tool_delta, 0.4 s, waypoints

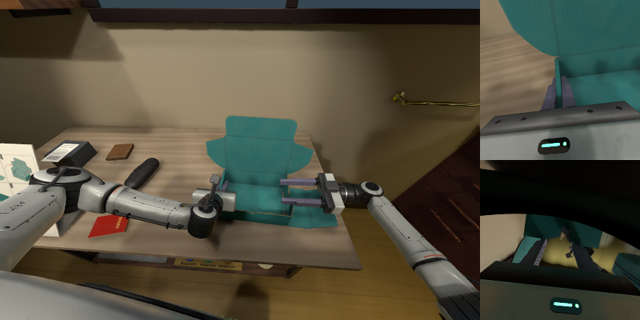R 152 461 314, -99 11 11, -11 3 -99, 64. L -63 512 382, 10 55 83, 99 0 -12, 10. Base. Head 12 45. Camera 546, 0 70 71, 100 0 0

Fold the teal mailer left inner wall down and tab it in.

R477499482498508494492 L491500507501499500499 B500500500 E500500
